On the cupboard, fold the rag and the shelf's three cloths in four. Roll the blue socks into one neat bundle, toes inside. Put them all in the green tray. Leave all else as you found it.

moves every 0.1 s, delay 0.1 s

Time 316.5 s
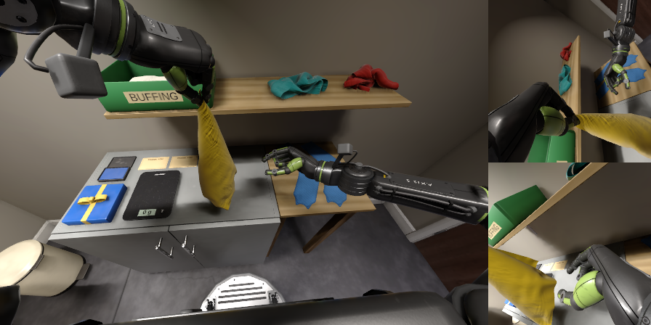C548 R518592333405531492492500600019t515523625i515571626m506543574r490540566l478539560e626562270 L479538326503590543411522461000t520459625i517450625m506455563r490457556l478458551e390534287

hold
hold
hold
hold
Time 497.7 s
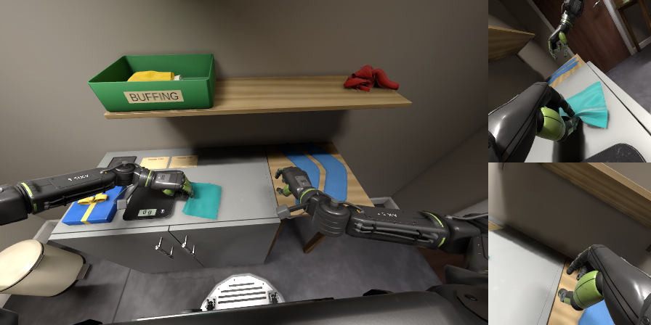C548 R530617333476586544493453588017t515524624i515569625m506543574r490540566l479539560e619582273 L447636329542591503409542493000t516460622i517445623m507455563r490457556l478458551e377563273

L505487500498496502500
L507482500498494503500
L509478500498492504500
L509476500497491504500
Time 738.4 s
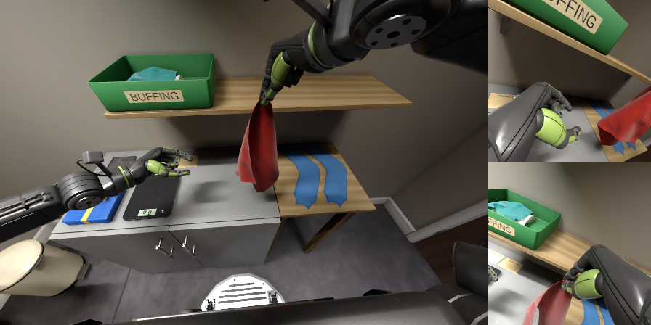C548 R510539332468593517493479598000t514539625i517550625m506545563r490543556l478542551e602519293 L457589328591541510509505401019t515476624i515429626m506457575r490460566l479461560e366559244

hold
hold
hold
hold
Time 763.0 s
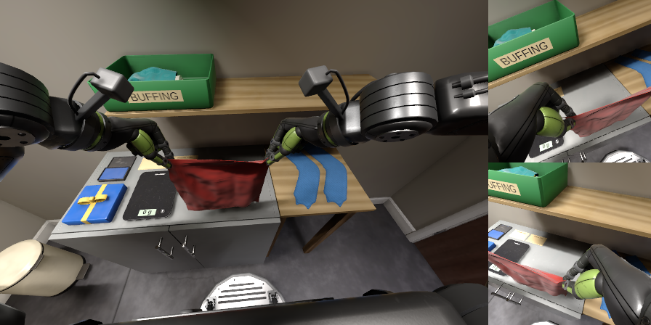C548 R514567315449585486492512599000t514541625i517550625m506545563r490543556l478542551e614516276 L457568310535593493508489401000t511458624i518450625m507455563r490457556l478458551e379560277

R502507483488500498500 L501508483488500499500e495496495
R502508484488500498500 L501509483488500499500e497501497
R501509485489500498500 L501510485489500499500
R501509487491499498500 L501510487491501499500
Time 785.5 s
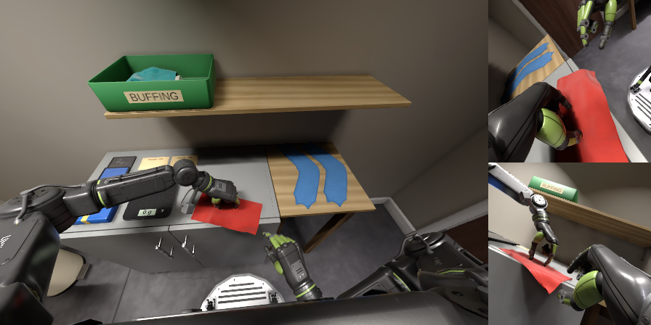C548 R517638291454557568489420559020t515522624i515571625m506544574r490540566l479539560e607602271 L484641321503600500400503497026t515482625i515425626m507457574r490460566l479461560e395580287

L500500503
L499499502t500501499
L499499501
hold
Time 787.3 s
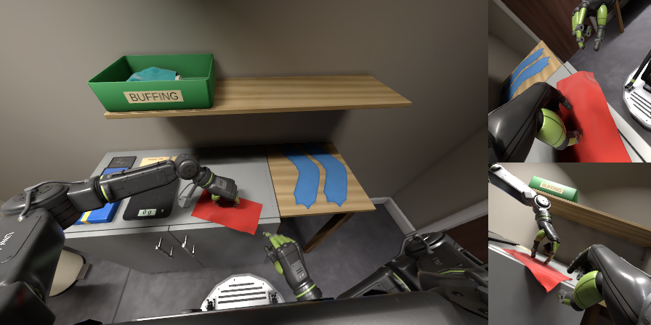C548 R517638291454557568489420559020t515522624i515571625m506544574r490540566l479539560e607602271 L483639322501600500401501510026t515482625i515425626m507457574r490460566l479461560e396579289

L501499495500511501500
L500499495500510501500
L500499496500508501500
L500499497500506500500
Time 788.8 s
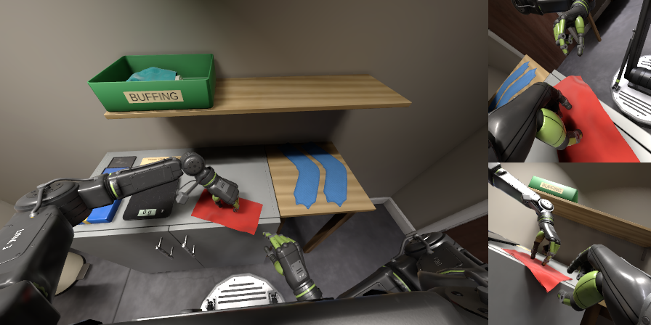C548 R517638291454557568489420559020t515522624i515571625m506544574r490540566l479539560e607602271 L484640320500600500405500530026t515482625i515425626m507457574r490460566l479461560e400580291

L500501499
L500501499
L499501499
hold
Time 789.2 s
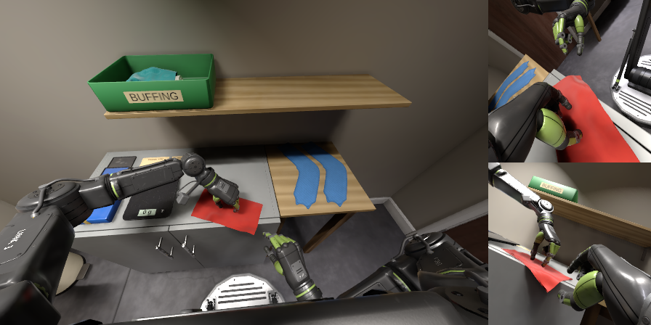C548 R517638291454557568489420559020t515522624i515571625m506544574r490540566l479539560e607602271 L484641320500600500405500530026t515482625i515425626m507457574r490460566l479461560e400581291

L500499499
L500499499
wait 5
L499500499i500500499
L499501499
hold
L500501499
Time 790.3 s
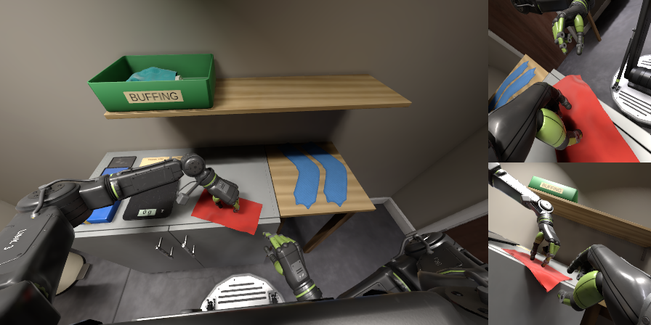C548 R517638291454557568489420559020t515522624i515571625m506544574r490540566l479539560e607602271 L484641320500600500405500530026t515482625i515425625m507457574r490460566l479461560e400581291

hold
Li500500501
hold
L499502499
L499502499
Lt500498500i500501500
Lt501494499i501506499m500500499r500500499l500500499
L499501499t501489498i501510498m500500497r500500497l501500497
Lt501489498i501511498m500500497
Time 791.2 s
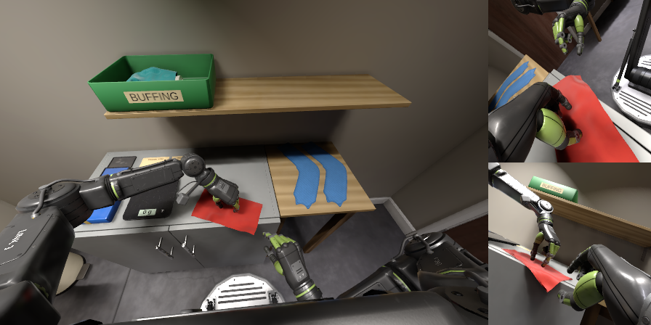C548 R517638291454557568489420559020t515522624i515571625m506544574r490540566l479539560e607602271 L484641320501600500405501530023t515480624i515426625m507457574r490460566l479461559e400581291

L500501499t501491499i501508499m500500497r500500497l501499497
L500501499m500500497r500500497l501500497
Lt500499500i500501500m500500497r500500497l500500498
Li499499501m500500497r500500497l500500498
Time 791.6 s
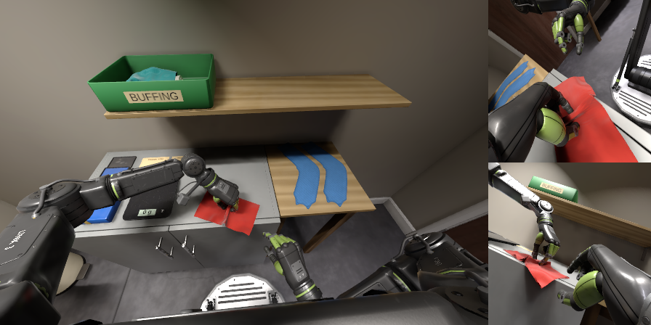C548 R517638291454557568489420559020t515522624i515571625m506544574r490540566l479539560e607602271 L484642320500600500405500530006t516469623i516437623m507457569r490460562l479461555e400581291

L499501499t499502501
Lt499503501i499497501m500500501r500500501l500500501
Lt499504501i499496501m500500505l500500504
Lt499505501i499495501m500500504r500499505l500500503
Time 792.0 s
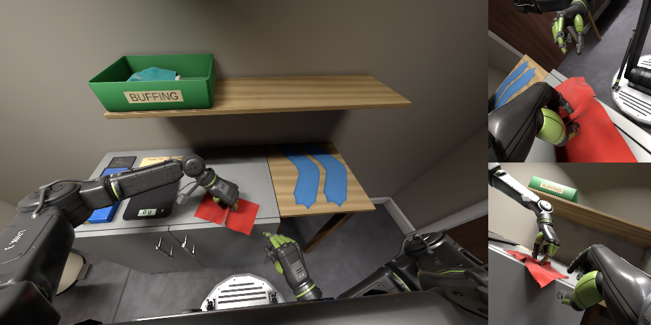C548 R517638291454556568489420559020t515522624i515571625m506544574r490540566l479539560e607602271 L484642320500600500405500530007t515469623i516437624m507457567r490460560l479461554e400581291

Lt500501501m499499506r500500505l500500504
Lt500496499i500501500m499499503r500500503l500500502
Lt501491498i501506499m500500498r500499498l500500499
Lt501491498i501508499r500500497l501500497
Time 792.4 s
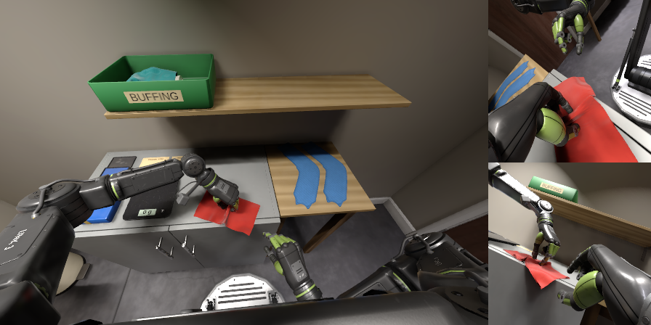C548 R517638291454557568489420559020t515522624i515571625m506544574r490540566l479539560e607602271 L484642320500600500405500530010t515470624i515435624m506456573r490460565l479461559e400581291

Lm500500497r500500497
Lt500495499i500505499m500500497r500500497l501499498
Lt500496499m500500497l500499498
Lt500497500i500502500m500500497r499500497l500500498
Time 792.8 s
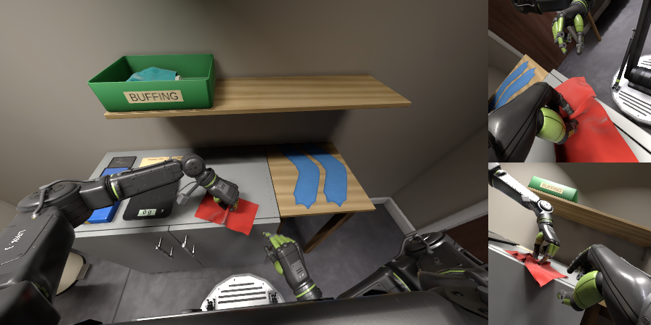C548 R517638291454557568489420559020t515522624i515571625m506544574r490540566l479539560e607602271 L484642319501600500405501530000t516464622i516441624m506457569r491460561l479460556e400581291

Lt500499500i500501500m500500497l500500498
Lt500500501i500499501m500499498r500499498l500499498
Lm500499500r500498500l500499500
Lt500499500i500501500m500500503r500499502l500500502
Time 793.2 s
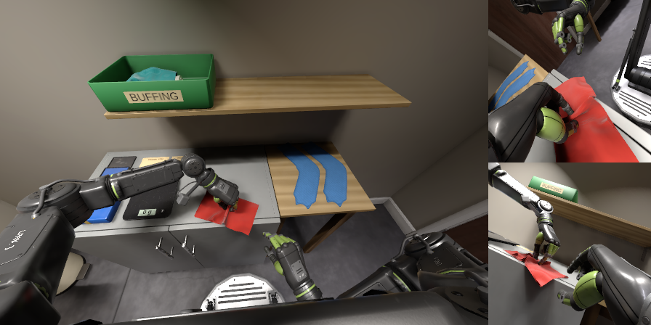C548 R517638291454557568489420559020t515522624i515571625m506544574r490540566l479539560e607602271 L484642320501600500405501530001t515464623i516441624m507456565r490459558l479460553e400581291

Lt501494498i501505499m500500502r500500501l500500501
L499501499t501491497i501508498m500500499r500499499l500500499
Lm500500497r500499498l500499498
L499500499r500499498l500499498
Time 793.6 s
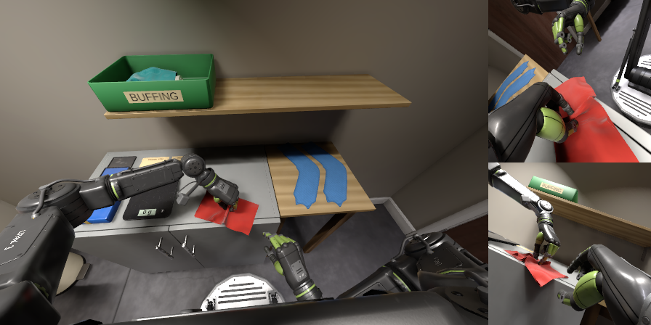C548 R517638291454557568489420559020t515522624i515571625m506544574r490540566l479539560e607602271 L484641320500600500405501530000t515464623i516441624m507456566r490458559l478459553e400581291

Li501506498m500499498r500499498
L500500500
Lm500499499
Ll500500499
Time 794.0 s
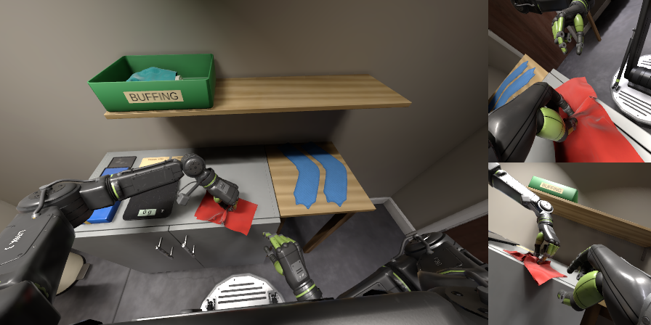C548 R517638291454557568489420559020t515522624i515571625m506544574r490540566l479539560e607602271 L484642320500600500405500530000t516460622i517445623m507455563r490457557l478458552e400581291

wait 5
Lr499500499
hold
hold
R501498501 L500498499
R502496504500500499500t500501500 L500496499
R503494507 L500493499
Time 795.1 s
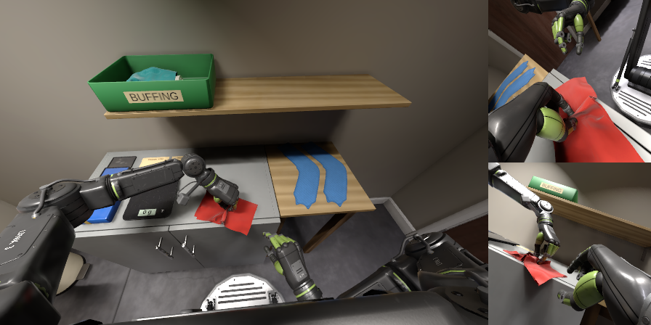C548 R518638291454557568489420559020t515522624i515571625m506544574r490540566l479539560e607601271 L484642319500600500405500530000t516460622i517445623m507455563r489457556l478458551e400581291

R505492510499500499500i500499500 L500490499
R506491512499500498500 L499487499
R507490514499500498500 L499486499
R508489515499500498500 L500486499
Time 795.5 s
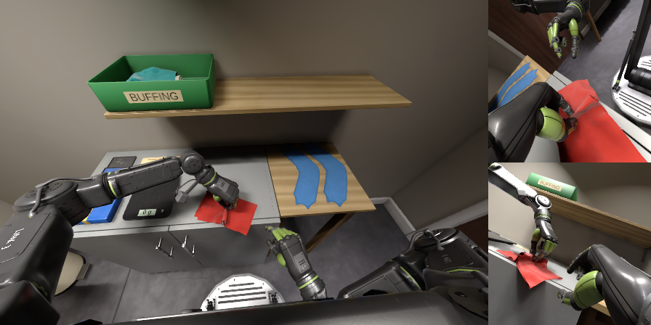C548 R520635295455558568487421560019t515523624i515571625m506544574r490540566l479539560e610597272 L484638319500600500405500530000t516460622i517445623m507455563r489457556l478458551e399579291

R508488516499500498500 L500486498
R507489516498500498500 L500486498
R507490515498500498500 L500485498500499500500
R507491515498500498500e508482503 L500484499500498500500
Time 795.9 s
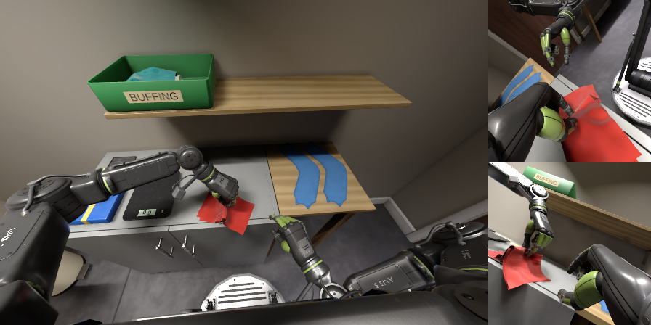C548 R523631303457561566485423562019t515523624i515571625m506544574r490540566l479539560e615589272 L484632319500600500405500530000t516460622i517445623m507455563r489457556l478458551e398577292

R507491516497500498500 L500483499500497500500
R507491519496501497500 L500482499500496500500
R507491520495501497500 L499481498500496500500
R508490521495501498500 L499480498500496500500
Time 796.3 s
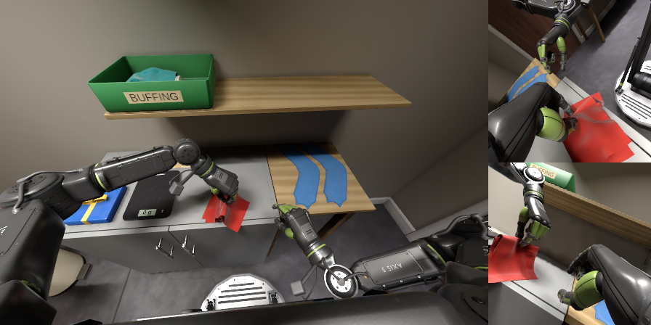C548 R526628309459565564483426565019t515523624i515571625m506544574r490540566l479539560e619581273 L484626319500600500404500526000t516460622i517445623m507455563r489457556l478458551e397574292

R508489521494501498500 L500480498500495500500
R508490521493501498500 L500481498500495500500
R508491521494502497500 L499483498500495500500e497488501
R507491520494502497500 L499484499500495500500
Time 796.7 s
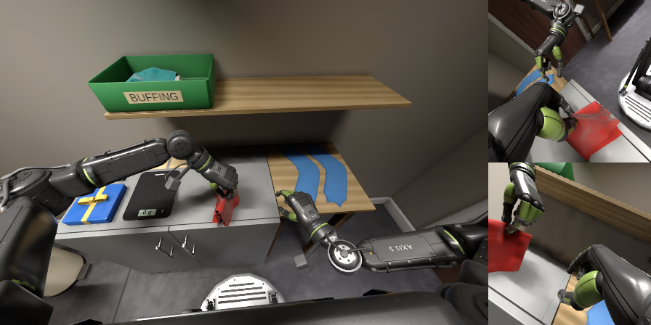C548 R530624319462572558481433572019t515523625i515571625m506544574r490540566l479539560e623573272 L484618319500600500402500520000t516460622i517445623m507455563r489457556l478458551e395570292

R505491517494502498500 L500485499500495500500
R505492515495501499500 L500486499500496500500
R504493512496501499500 L499489498501497500500
R503495508497501499500e500492503 L500492498
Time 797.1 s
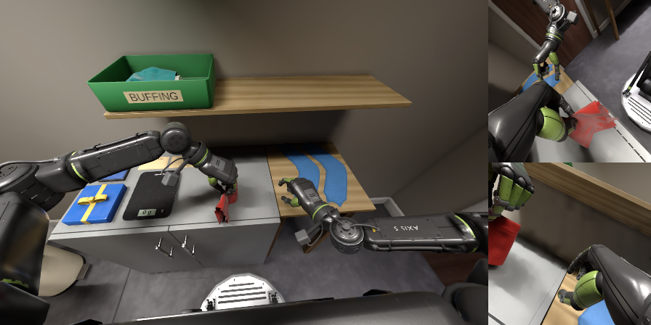C548 R534620328466579551481441579019t515523624i515571625m506544574r490540566l479539560e624567272 L484610319500600500401500512000t516460622i517445623m507455563r489457556l478458551e394566292

R501497505498501499500 L500494499500499500500
hold
R500499500
hold
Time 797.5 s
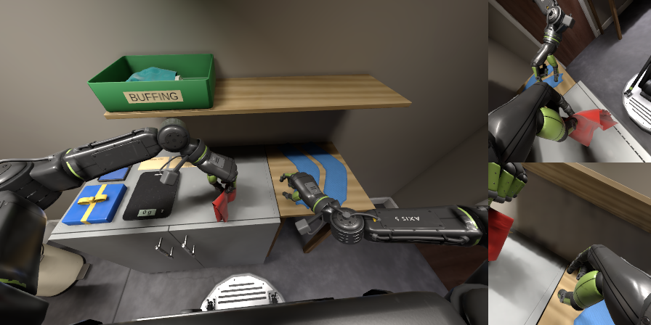C548 R535619331468581549482444581019t515523624i515571625m506544574r490540566l479539560e624565273 L484608318499600500400499510000t516460622i517445623m507455563r489457556l478458551e394565292

hold
hold
hold
hold
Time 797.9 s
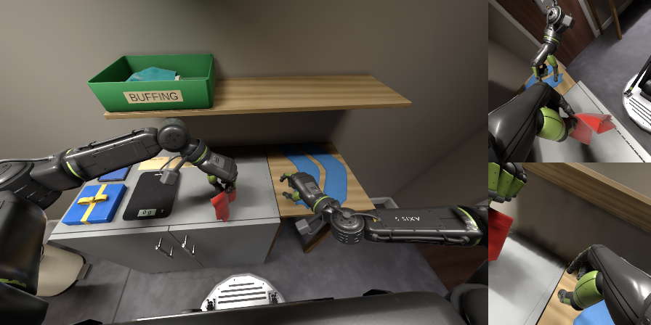C548 R535619331468581549482444581019t515523624i515571625m506544574r490540566l479539560e624565272 L484608318499600500400499510000t516460622i517445623m507455563r489457556l478458551e394565292

R499498498
hold
hold
hold
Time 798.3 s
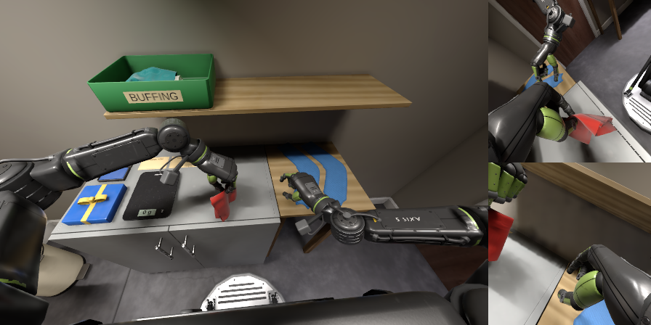C548 R535619331468581549482444581019t515523625i515571625m506544574r490540566l479539560e624565272 L484608318499600500400499510000t516460622i517445623m507455563r489457556l478458551e394565292

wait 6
L499499499500499500500
L499499498500497500500
L500499497500495500500
L500498497500493501500
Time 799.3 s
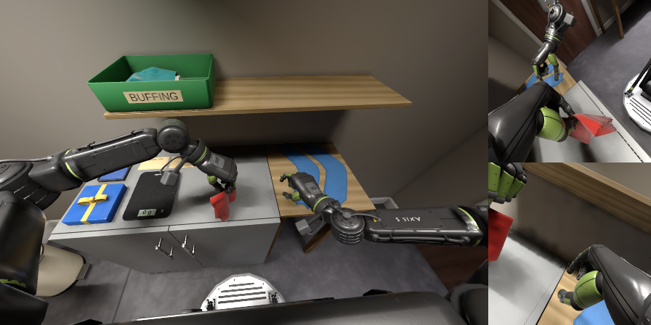C548 R535619331468581549482444581019t515523625i515571625m506544574r490540566l479539560e624565272 L484608318499600500400499507000t516460622i517445623m507455563r489457556l478458551e393565291

L499498496500491501500
L500498496500489501500
L500498495500488501500
L500498495500487501500
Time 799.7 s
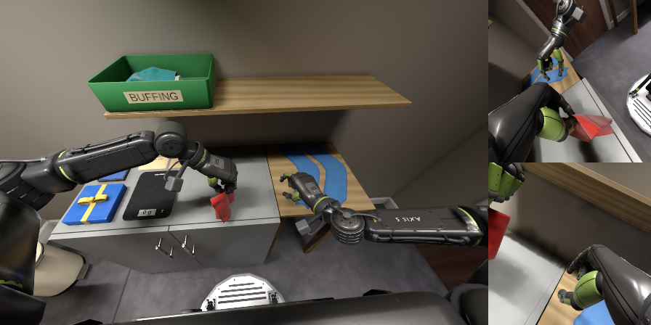C548 R535619331468581549482444581019t515523624i515571625m506544574r490540566l479539560e624565272 L484608317498600499400497492000t516460622i517445623m507455563r489457556l478458551e392564291

L500498495500485502500
L501498494500484502500
L501498494500484501500
L500498494500484501500
